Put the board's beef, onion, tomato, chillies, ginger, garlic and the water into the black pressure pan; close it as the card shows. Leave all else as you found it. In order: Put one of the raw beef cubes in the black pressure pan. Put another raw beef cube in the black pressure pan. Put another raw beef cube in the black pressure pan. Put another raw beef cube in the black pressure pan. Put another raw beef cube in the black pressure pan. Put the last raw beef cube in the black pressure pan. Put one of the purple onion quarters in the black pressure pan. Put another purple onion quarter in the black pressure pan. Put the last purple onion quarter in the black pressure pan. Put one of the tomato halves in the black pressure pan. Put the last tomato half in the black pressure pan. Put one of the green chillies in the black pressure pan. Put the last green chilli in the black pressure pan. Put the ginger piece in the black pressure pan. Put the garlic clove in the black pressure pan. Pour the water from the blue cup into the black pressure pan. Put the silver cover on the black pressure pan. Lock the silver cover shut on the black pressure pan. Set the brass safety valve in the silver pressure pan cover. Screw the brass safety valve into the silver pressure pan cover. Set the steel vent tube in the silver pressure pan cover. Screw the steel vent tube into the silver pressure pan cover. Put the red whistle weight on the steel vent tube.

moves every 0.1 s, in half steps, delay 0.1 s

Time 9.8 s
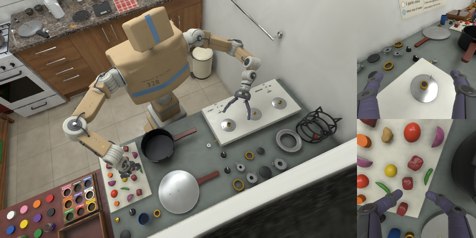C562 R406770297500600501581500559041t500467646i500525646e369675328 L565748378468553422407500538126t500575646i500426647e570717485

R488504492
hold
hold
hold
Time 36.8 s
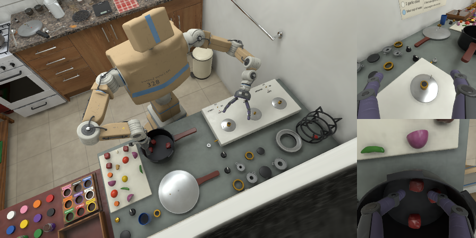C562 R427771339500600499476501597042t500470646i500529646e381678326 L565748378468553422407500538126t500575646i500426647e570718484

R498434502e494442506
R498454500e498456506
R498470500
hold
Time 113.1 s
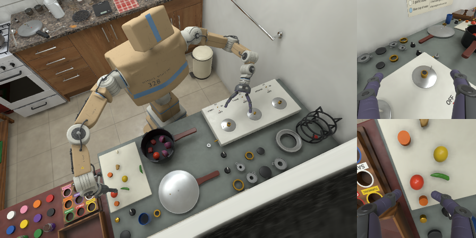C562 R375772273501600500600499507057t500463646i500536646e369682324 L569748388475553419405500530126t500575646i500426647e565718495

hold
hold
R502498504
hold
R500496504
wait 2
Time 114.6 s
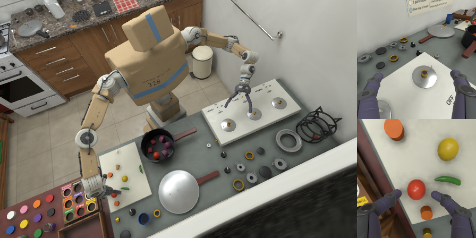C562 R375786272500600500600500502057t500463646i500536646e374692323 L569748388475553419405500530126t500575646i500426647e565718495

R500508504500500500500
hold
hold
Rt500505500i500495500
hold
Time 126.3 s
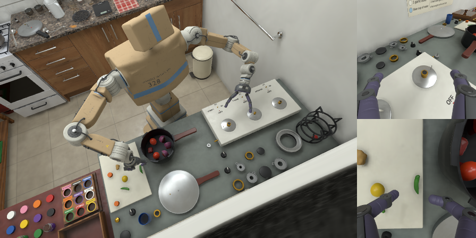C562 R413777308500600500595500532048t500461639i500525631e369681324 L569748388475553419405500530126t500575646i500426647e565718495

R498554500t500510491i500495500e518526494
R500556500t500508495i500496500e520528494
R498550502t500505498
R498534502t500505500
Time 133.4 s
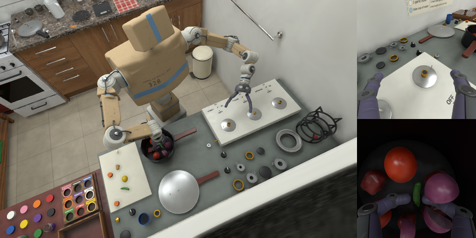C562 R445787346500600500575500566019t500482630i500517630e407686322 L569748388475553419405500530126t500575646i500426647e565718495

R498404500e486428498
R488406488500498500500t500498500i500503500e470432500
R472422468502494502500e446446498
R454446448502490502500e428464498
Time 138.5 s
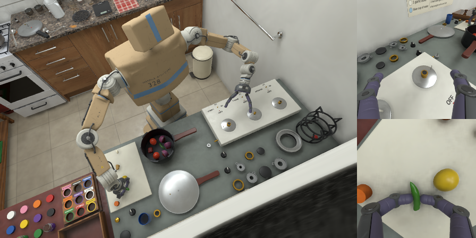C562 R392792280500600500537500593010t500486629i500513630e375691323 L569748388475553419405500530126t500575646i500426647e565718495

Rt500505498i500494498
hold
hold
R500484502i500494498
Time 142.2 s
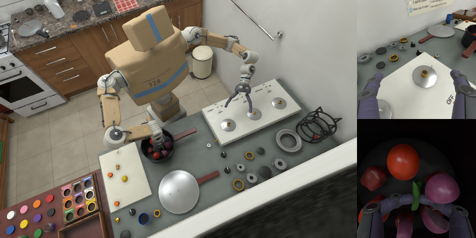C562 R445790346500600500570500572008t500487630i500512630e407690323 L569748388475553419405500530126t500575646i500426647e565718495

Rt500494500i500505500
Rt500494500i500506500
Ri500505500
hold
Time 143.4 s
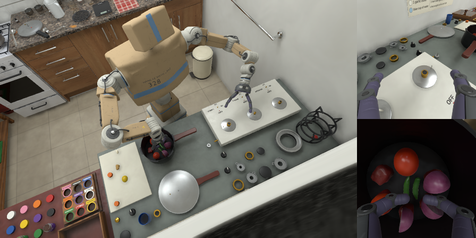C562 R445779346500600500570500572022t500480630i500519630e405683322 L569748388474553419405500530126t500575646i500426647e565718495

R488402496500502500500e474430500
R458426482500508500500e448430502
R428454468500516502500e420454500
R410478458502520500500e394482502
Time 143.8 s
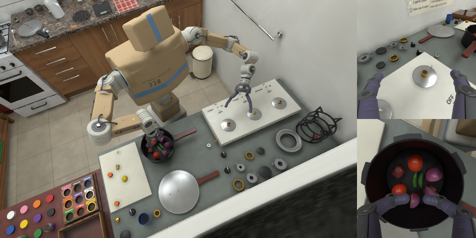C562 R437763342500600499574500567022t500480630i500519630e394670322 L569748389474553419405500530126t500575646i500426647e565718495

R406492456502520500500e386504506
R404498454500520502500e386514512
R404500454500520502500e394516524
R404500454500520502500
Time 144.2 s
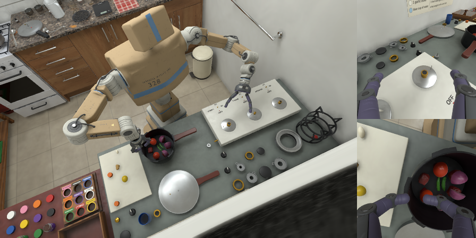C562 R417763332501600501583499555022t500480630i500519630e368672325 L569748388474553419405500530126t500575646i500426647e565718495

R404504456498520502500
R416518462498516500500
R434532468498514500500
R458534480498510502500
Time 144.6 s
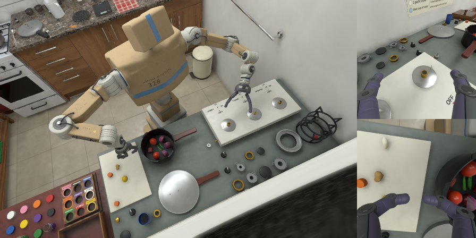C562 R399767323501600501590499544022t500480630i500519630e350679333 L569748388475553419405500530126t500575646i500426647e565718495

R478526492
R492512500
hold
R500498502500500500500
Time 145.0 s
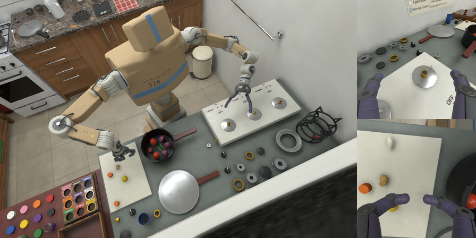C562 R396771322500600500590500543022t500480630i500519630e349681334 L569748388475553419405500530126t500575646i500426647e566718495

hold
hold
Rt500500501i500501501
Rt500494507i500507507
Rt500477516i500523516
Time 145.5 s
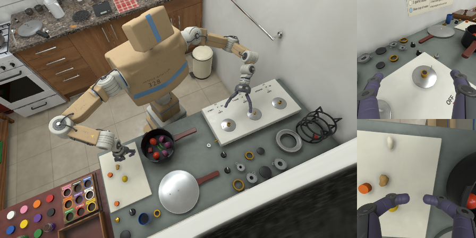C562 R397771322500600500591500543025t500479632i500520632e349681334 L569748388475553419405500530126t500575646i500426647e566718495

Rt500459516i500542516
Rt500455509i500547509
hold
Rt500484498i500517498
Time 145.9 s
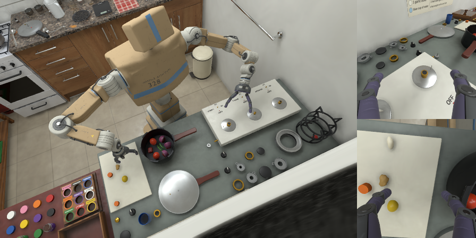C562 R397771322500600500591500543120t500432648i500568648e349681334 L569748388475553419405500530126t500575646i500426647e566718495

hold
hold
R488498496500502500500t500504500i500495500
R474498490500506500500t500513500i500489500
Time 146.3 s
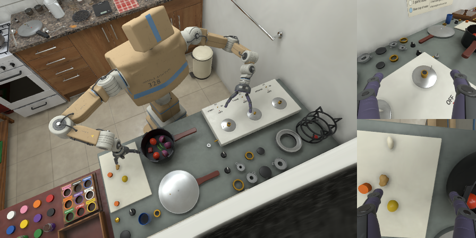C562 R396771322500600500591500542126t500427646i500572647e349681334 L569748388475553419405500530126t500575646i500426647e566718495

R452498480500510500500i500489500
R432500472500514500500t500510499i500490499
R424502470498516500500t500506499i500490499
R426502470498518500500t500505500i500489500
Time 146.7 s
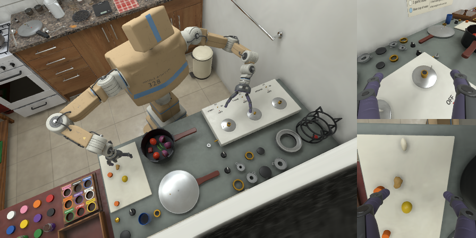C562 R383771316501600500594499533100t500441646i500558647e340685341 L569748388475553419405500530126t500575646i500426647e565718495

R444500478500514502500t500505500i500488500
R464498486500508502500t500506500i500488500
R484498494t500507500i500488500
Rt500508500i500488500
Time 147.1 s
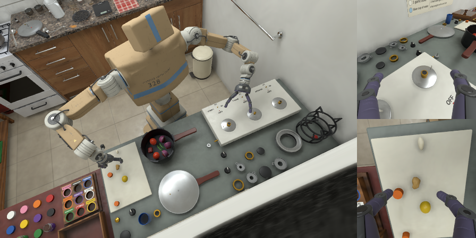C562 R374772312500600501596499527079t500448646i500544647e337686345 L569748388475553419405500530126t500575646i500426647e566718494

Rt500508500i500488500
Rt500508500i500488500
Rt500508500i500495500
R500498502t500508500i500495500
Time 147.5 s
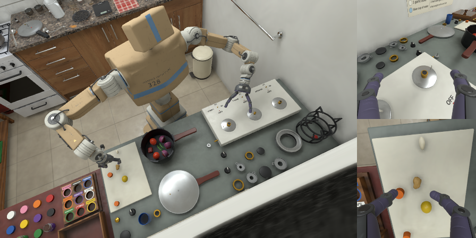C562 R374772312500600500596500527057t500458646i500532647e337686345 L569748388475553419405500530126t500575646i500426647e566718494

R500506502500504500500t500512500i500497500
R498520502500506500500t500501500i500498500
R500536504498510500500t500503499i500492498
R500548504498510500500t500505500i500499500
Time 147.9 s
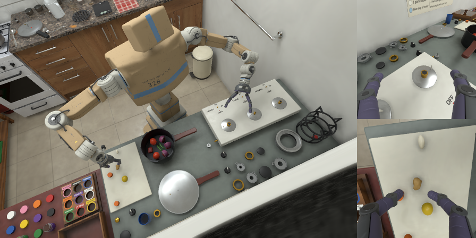C562 R374777312500600500598500522047t500465646i500528647e338687344 L569748388475553419405500530126t500575646i500426647e566718495

R500550502500506500500t500505499i500496499
R500544502t500507499i500493498
R500530502t500501500i500499500
R498518502t500501501i500504501
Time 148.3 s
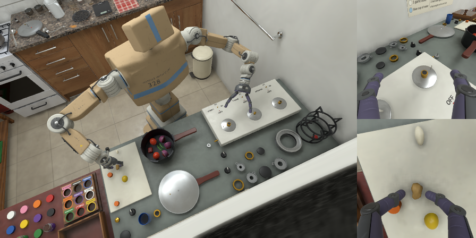C562 R375786312500600500598500520034t500472645i500522645e341687341 L569748388475553419405500530126t500575646i500426647e566718494

R500508504
R500500502i500504501
hold
Rt500505500i500496500
R500498502
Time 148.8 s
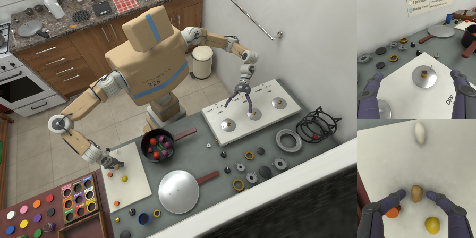C562 R374788312500600500598500520039t500472646i500527646e341687341 L569748388475553419405500530126t500575646i500426647e566718495

Rt500505500
Rt500505500i500496500
Rt500505500i500496500
Rt500505500i500496500
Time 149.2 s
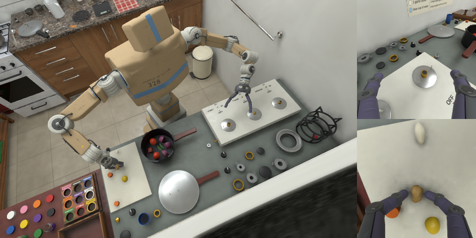C562 R374788312500600500598500520028t500478646i500522646e341687341 L569748388475553419405500530126t500575646i500426647e566718495

Rt500505500i500496500
Rt500505500i500496500
Rt500505500i500496500
Rt500502499i500497499
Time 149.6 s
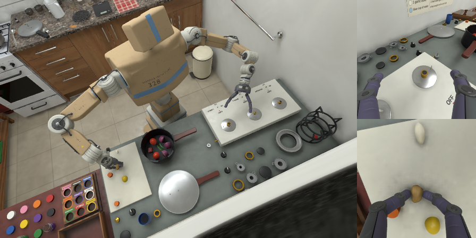C562 R374788312500600500598500520020t500482646i500519647e341687341 L569748388475553419405500530126t500575646i500426647e566718494

Rt500505497i500492497
Rt500508496i500487495
hold
hold
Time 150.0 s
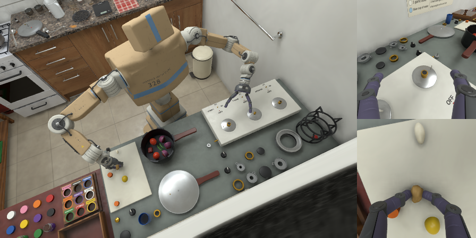C562 R375788312500600500598500520018t500483645i500518646e341687341 L569748388475553419405500530126t500575646i500426647e566718494

R500486502t500504499i500494498
R500470502t500503500i500495499
R506444504498496500500
R514428510500486500500
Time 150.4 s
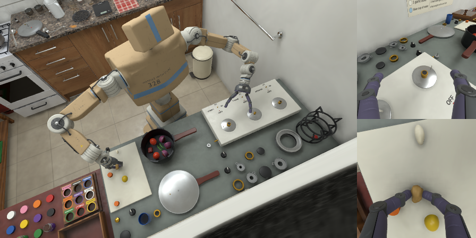C562 R375784312500600500598500520019t500483646i500518646e339687343 L569748388475553419405500530126t500575646i500426647e566718495

R538436520500464500500i500493498
R564456530500444500500t500505498i500492497
R578472534500432502500t500506498i500491497
R580482536502430502500t500507497i500489496
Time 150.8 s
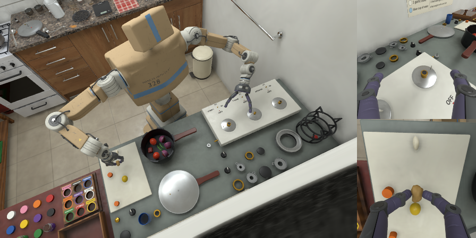C562 R385772317500600499587500549018t500483646i500518646e343684339 L569748388475553419405500530126t500575646i500426647e565718494

R574470536502432500500
R570454536502436498500t500505498i500491497
R574452538500434498500t500506498i500489496e558462464
R576460542500434500500t500507498i500488496e572448462
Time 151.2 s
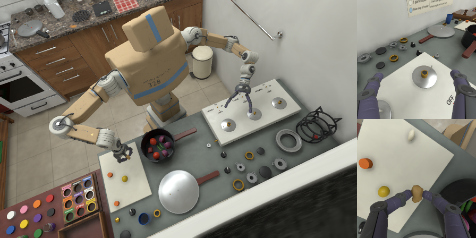C562 R401765324500600499553501585018t500483646i500518646e354678331 L569748388475553419405500530126t500575646i500426647e565718495

R578476544502432500500t500506498i500489496e584454464
R576492544502432500500t500505498i500491497e592470470
R572504544500436500500t500504498i500492497
R566520540500440498500t500503499i500494498
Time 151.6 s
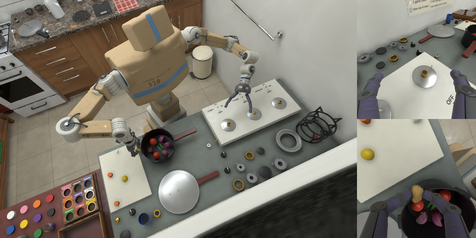C562 R418761333499600499504501600018t500483646i500518646e374671324 L569749388475553419405500530126t500575646i500426647e565718495

R546546528502458498500t500503499i500495498
R524570516502478498500t500504499i500494498
R506572506500492498500t500505498i500492497
R498560500t500506498i500491497
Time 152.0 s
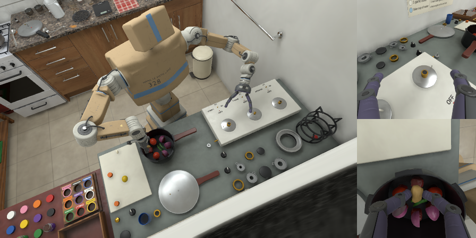C562 R427773338499600500477500597018t500483646i500518646e385678321 L569748388475553419405500530126t500575646i500426647e565718495

R496542500t500507498i500490496
R498528500t500507498i500488496
R498512500i500490496
Rt500503499i500494498
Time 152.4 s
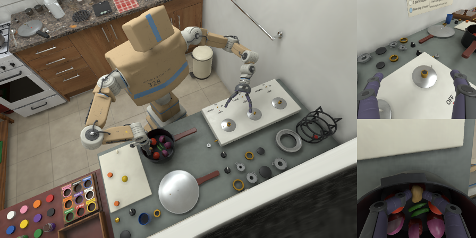C562 R427782338500600500477500597018t500483646i500517646e386683321 L569748388475553419405500530126t500575646i500426647e565718495

R498498502i500495498
hold
Rt500503499
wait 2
R496498500
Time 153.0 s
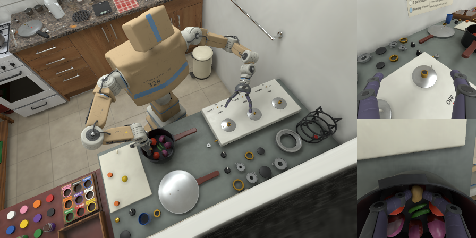C562 R427782338500600500477500597018t500483646i500518646e385683321 L569748388475553419405500530126t500575646i500426647e565718495

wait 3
Rt500502499i500497499
Rt500499500i500499500
Rt500498500i500502500
Rt500496500i500504500
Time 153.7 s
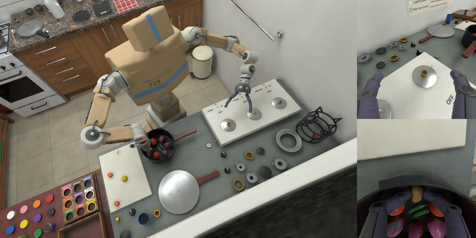C562 R427782338500600500477500597021t500481646i500519646e385683321 L569748388475553419405500530126t500575646i500426647e565718495

Rt500496500i500505500
Rt500495500i500503500
Ri500502500
Ri500501500
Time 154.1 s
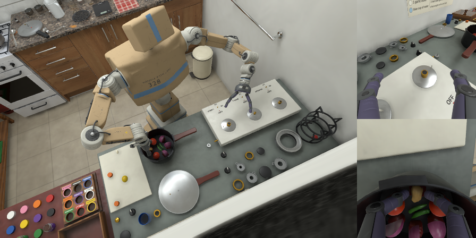C562 R427782338500600500477500597030t500476646i500523646e385683321 L569748388475553419405500530126t500575646i500426647e565718495

R498492500
R498480500
R498462502
R498440502i500501500
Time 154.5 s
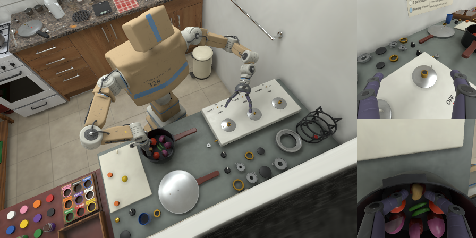C562 R427778338500600500477500597031t500476646i500523646e384681321 L569748388475553419405500530126t500575646i500426647e565718495

R486426502500506500500
R466422502500518500500
R440442502502532502500
R416472504502546502500
